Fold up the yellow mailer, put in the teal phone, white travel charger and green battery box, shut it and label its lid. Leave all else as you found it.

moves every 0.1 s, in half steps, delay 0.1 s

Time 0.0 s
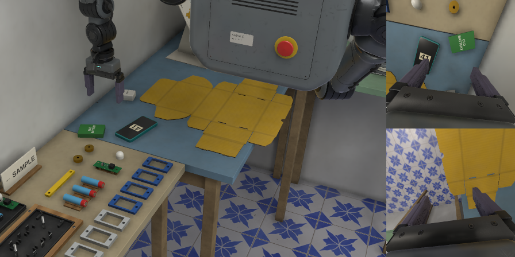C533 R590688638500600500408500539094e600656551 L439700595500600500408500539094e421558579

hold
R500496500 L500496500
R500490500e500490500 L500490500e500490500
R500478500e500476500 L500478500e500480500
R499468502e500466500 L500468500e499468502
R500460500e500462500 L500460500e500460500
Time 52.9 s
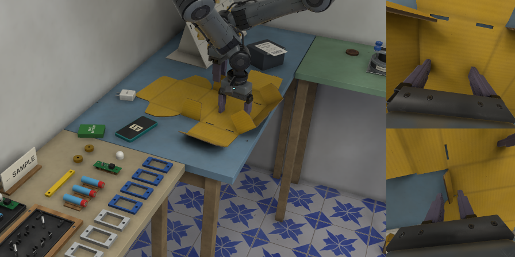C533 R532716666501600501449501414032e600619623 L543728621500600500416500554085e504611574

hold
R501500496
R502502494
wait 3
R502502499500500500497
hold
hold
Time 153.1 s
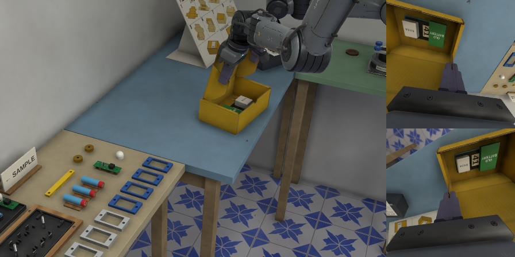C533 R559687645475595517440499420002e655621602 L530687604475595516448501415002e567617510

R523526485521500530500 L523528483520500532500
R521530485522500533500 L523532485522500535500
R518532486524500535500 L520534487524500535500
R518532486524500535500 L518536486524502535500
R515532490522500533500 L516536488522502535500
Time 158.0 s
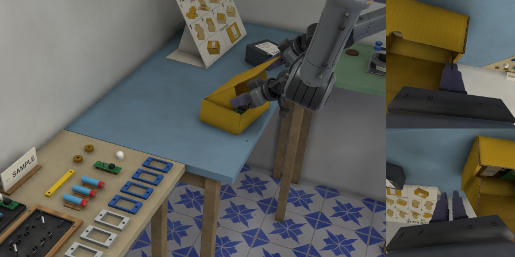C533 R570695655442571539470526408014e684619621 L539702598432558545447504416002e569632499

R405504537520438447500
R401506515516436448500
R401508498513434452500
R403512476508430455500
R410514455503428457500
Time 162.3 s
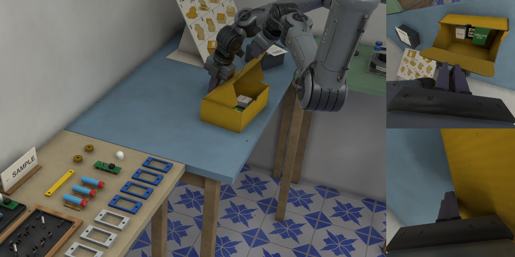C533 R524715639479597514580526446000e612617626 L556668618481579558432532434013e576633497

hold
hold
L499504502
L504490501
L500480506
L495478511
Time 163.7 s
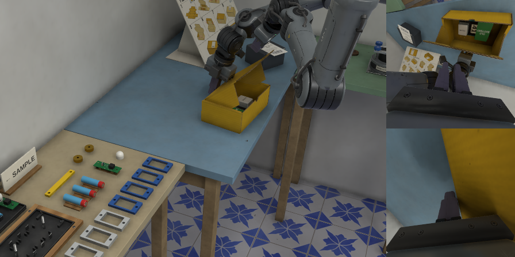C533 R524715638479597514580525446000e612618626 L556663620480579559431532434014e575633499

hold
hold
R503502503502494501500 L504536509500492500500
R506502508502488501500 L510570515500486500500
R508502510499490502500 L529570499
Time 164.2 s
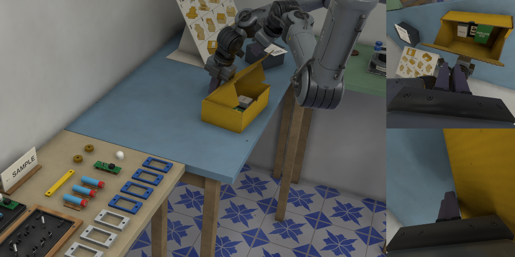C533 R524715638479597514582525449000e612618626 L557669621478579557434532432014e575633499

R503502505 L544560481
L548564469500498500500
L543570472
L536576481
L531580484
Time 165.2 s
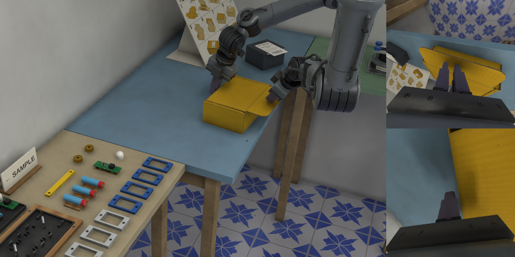C533 R525716639478597513583526451000e613617628 L572706614476578557436532430014e583633497

L488534505
L486528505
L486522505
L486520507
L486520507
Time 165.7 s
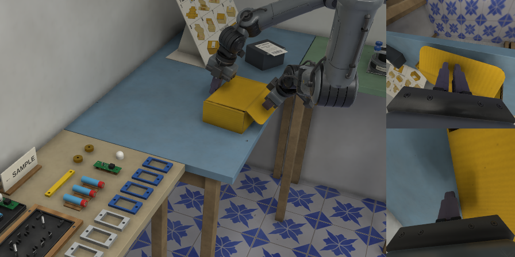C533 R525716639478597513583526451000e613617628 L569713615476578558436532430013e583633501

L491520502
hold
hold
R501500496500496500500 L497510503497496497500
R500500492500490500500 L498504508497490497500e499496518
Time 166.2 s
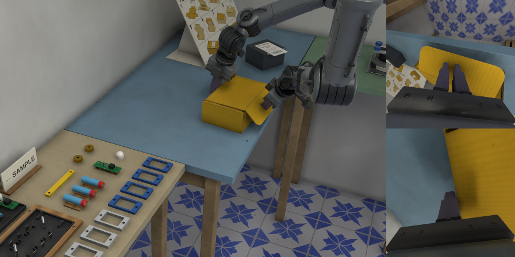C533 R525716639477597513583526451000e613617628 L569713616475578558436532430013e583632503

R500500492 L495500509e496498515
L489494511
L485486510501500498500
L482480512
hold
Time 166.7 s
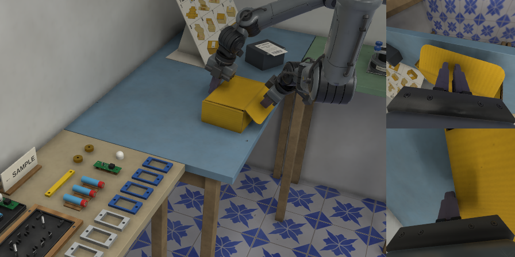C533 R524715639476596512585526455000e613617628 L568711617474579555440531427014e583632504

L488494505
hold
hold
L493498504
hold
Le479498503
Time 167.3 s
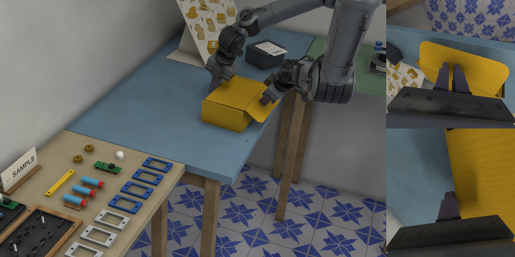C533 R524715639476596512585526455000e613617628 L567710618474579556440532427014e582632504

Le460498502
Le455498505
Le455496505
R503502497501498498500 L500504500498500493500
R501502498 L509508496491498481500e493498504
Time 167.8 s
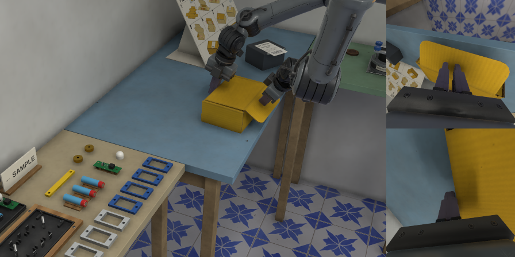C533 R524715639476596512585526455000e613617628 L567710618474579555440532427014e574632505

R499502498 L521516491486498474500
L528522487485500471500
L530528487485500469500e511500511
R501500502 L523530490487500472500e507496519
L512524493491500481500e506496516
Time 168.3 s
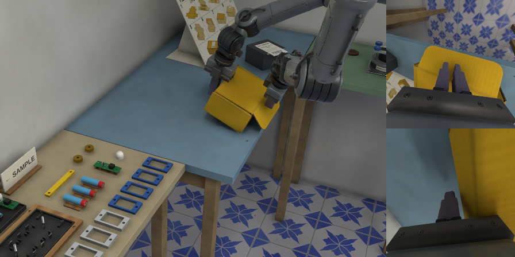C533 R524716638477597512586526456000e612617627 L573713616494589545449536422013e575632506

L505514495494502490500
hold
hold
hold
hold
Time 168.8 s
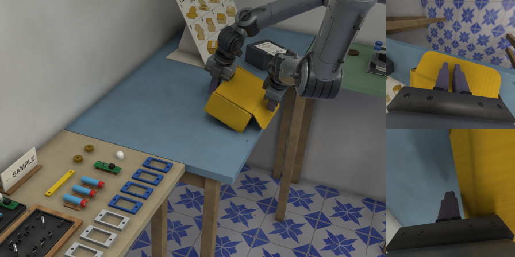C533 R524716638477597512586526456000e612617628 L574715615500591542451537421013e576631508

R500502500
hold
R500502500500498500500
hold
hold
R490498499500496500500 L496500501
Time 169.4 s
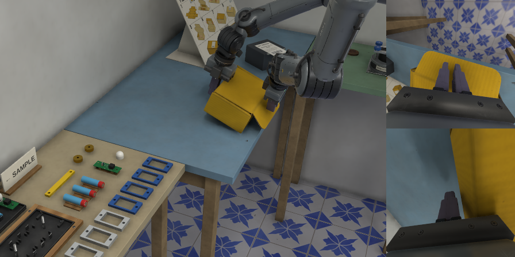C533 R524716638477597512586526456000e611617628 L574715615500591542451537421013e576631508

R480498497500492500500 L491496502
R482498497499492502500 L486492505
L484492504
R502500501 L486496505
L489496503
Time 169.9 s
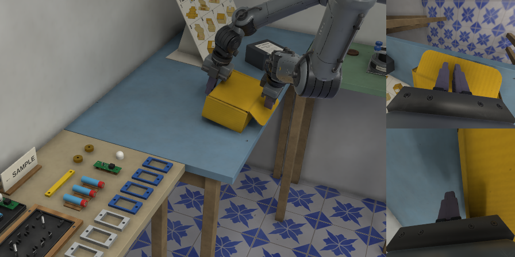C533 R521716638476597510588526460000e609616627 L571713616500591542451537421013e575631508

L489496503
L493496502500498500500
L502484501500494500500
L515474498500490500500
R502502499 L534478488
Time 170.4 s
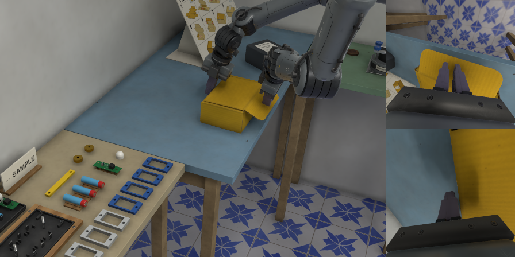C533 R521715638476597510588526460000e609616627 L570710617498591542453537419014e575631508

R505502497 L549490480
R505502497 L545514477
L536530481
L521524491
L507508498
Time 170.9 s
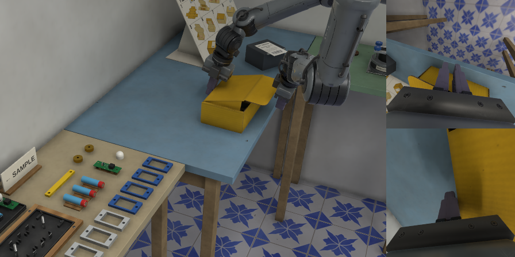C533 R522716638476597510588526460000e609616627 L581712612497591542455537419014e579632503

hold
hold
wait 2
L499498502
hold
hold
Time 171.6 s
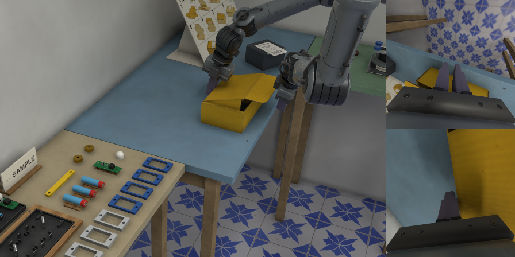C533 R522716638476597510588526460000e609616627 L581712612497591542455537419014e579632503

hold
R501500498 L498474501496500491500
R499498498 L494450500493500481500
L482450504491500481500
L478464506492500483500
R500500500 L477478510
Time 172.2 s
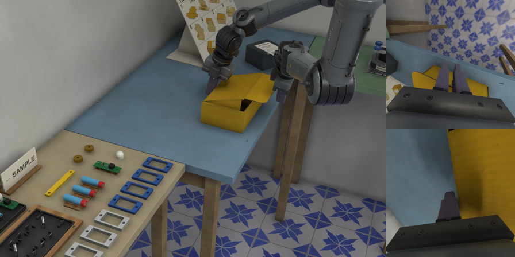C533 R522716637476597510588526460000e609616627 L579704612507592538459537417014e582632503

L479496509500500500500
L477504508501500504500e477498508
L470506513502500507500
R502502499501500498500 L465506515504498509500
L462506517505498512500
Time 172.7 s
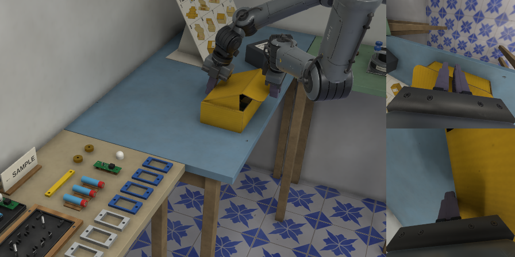C533 R521715638476596511588527460000e609616627 L574702615509592537459537417014e580631507

L460508516505500512500
L458510518505500512500
L460510516505500512500
L460508516506498510500
L465508514504498509500
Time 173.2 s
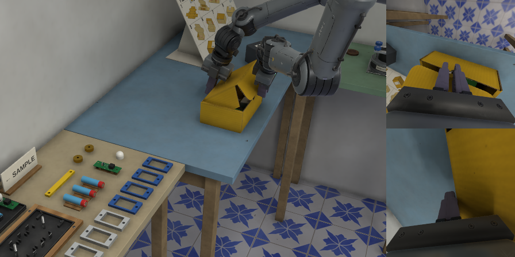C533 R521715638476597511588526460000e609616627 L564704619500591541455537419014e574630510

L470506511502500509500
L481502507
hold
L496498501
hold
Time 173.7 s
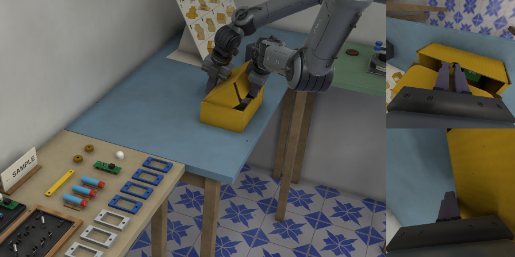C533 R521715638477597511588525460000e609616627 L559705622496590543454536419014e571629512

L498496501
R502506499 L500486500
R500508500 L503474503
R502512501 L500470506
R504514499 L494468513
R507516498 L490468514
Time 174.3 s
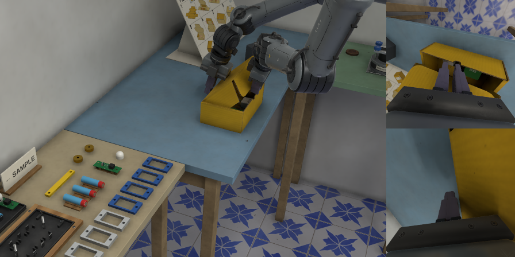C533 R520715638478597510588525460000e607615627 L560701621496591542454536419014e572630511

L488468515
R509524498 L495488511
R509534498 L502510507
R509540498 L507520504
R506538500 L505520503
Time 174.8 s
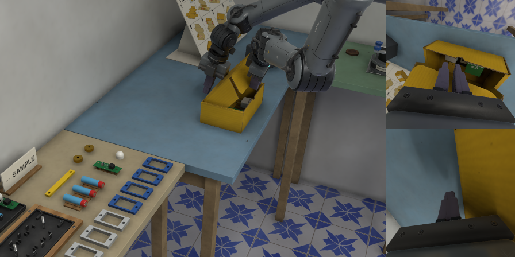C533 R519715638479597509589522460000e604614625 L559699623496591542454535419014e572629512

R506536500 L503518503503500503500e490498499
R506534500 L504516501e485498500
R506530502 L502516499e485498500
R504528501 L502514499e489498501
L500508500e492498500
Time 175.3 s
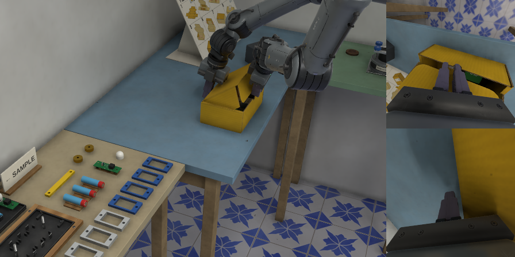C533 R519720638479597509589522460000e600612622 L561706622495590543454536419014e570629513

R504518501
hold
hold
hold
Le488498499
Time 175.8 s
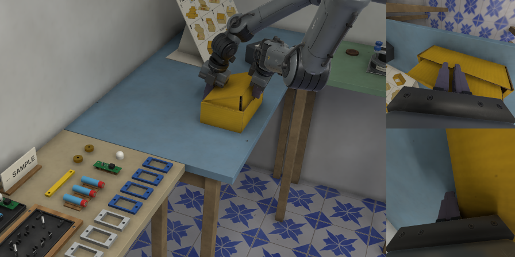C533 R520722638478597510588525460000e600613621 L561707622495590543454536419014e569629513

Le477496500
L498500501e475496500
R502504501 L509498498e487498494
R502502501 L522498494
R502488499 L523508492
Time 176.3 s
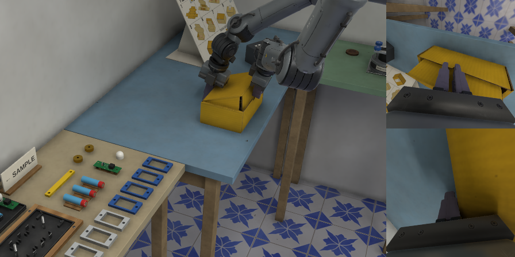C533 R519722638477597510588525460000e600613621 L562706622495590543454536419014e565628513

R505468497 L517518492
R509452496 L507524498
R514448495 L499530502
R516466496 L491522504
R512488495 L488508505
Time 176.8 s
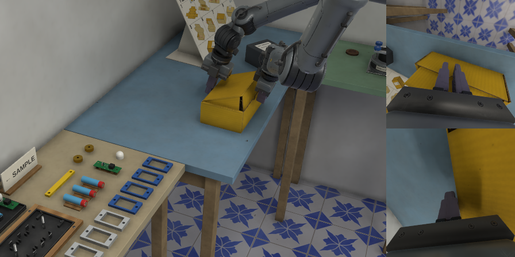C533 R522713637477597511588526460000e610616628 L565711621495590543454536419014e567628513

R508500494 L486502505
R505502497 L486500505
hold
hold
L493500502
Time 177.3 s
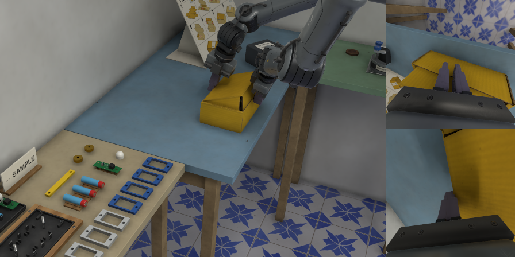C533 R523711637476596511588526460000e613617629 L563712622495590543454536419014e567627515

hold
L493498502
R500502500 L491492504
R496504501499500498500 L486486507502498501500
R491504502 L481478509
R491504504499498496500 L479472509
R491506504497500495500 L479470509
